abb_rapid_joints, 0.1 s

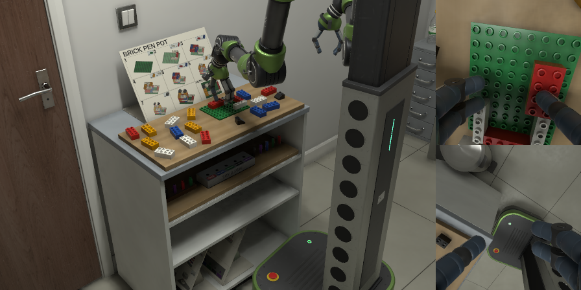R joints 55 -17 131 42 -106 109, 286 -396 204, 0 0 -100, -87 -50 0, 46, tips 0 -32 145, 12 31 147, -12 31 147. L joints -29 11 80 -13 -62 -154, 514 -2 69, -15 2 -99, 98 -11 -15, 51, tips 0 37 147, 12 -32 147, -12 -31 146. Torso joints 771. Base. Camera -683 1331 930, 58 -63 -51, -75 -66 -3
T_ROB_R: MoveAbsJ [55.5,-16.9,131.0,41.6,-105.6,109.3], vmax, fine, tool0;
T_ROB_R: g_MoveTo 46.0;
T_ROB_R: Set_thumb [0.0,-32.1,145.3];
T_ROB_R: Set_index [11.5,31.0,146.6];
T_ROB_R: Set_middle [-11.5,31.0,146.5];
T_ROB_L: MoveAbsJ [-28.8,11.1,79.9,-13.0,-62.0,-154.5], vmax, fine, tool0;
T_ROB_L: g_MoveTo 51.3;
T_ROB_L: Set_thumb [0.0,37.0,146.9];
T_ROB_L: Set_index [11.5,-31.6,147.1];
T_ROB_L: Set_middle [-11.5,-31.2,146.5];
Set_torso [771.2];
Set_base [0.0,0.0,0.0];

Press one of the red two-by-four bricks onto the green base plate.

T_ROB_R: MoveAbsJ [55.6,-17.0,131.0,41.6,-105.6,109.2], vmax, fine, tool0;
T_ROB_R: g_MoveTo 46.1;
T_ROB_R: Set_thumb [0.0,-32.1,145.4];
T_ROB_R: Set_index [11.5,31.6,146.5];
T_ROB_R: Set_middle [-11.5,31.6,146.5];
T_ROB_L: MoveAbsJ [-28.7,11.3,80.6,-12.6,-63.3,-155.0], vmax, fine, tool0;
T_ROB_L: g_MoveTo 56.3;
T_ROB_L: Set_thumb [0.0,41.7,147.2];
T_ROB_L: Set_index [11.5,-30.9,147.1];
T_ROB_L: Set_middle [-11.5,-31.5,146.4];
